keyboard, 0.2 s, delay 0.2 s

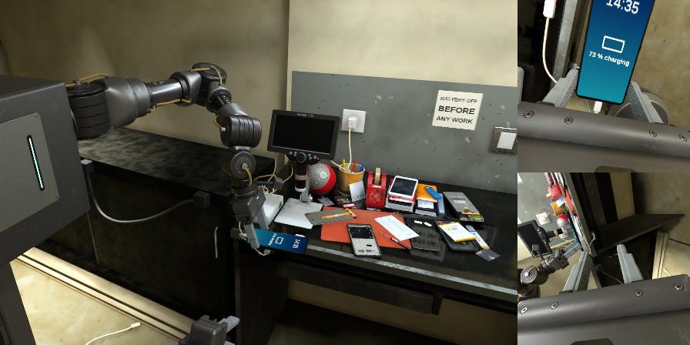R -55 596 553, 37 41 83, -17 91 -37, 40. L 2 589 881, 26 96 -8, -29 0 -96, 74. Camera 1400, 0 42 91, 100 0 0

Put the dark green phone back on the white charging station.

L> a1 r1 w10 q8 x10
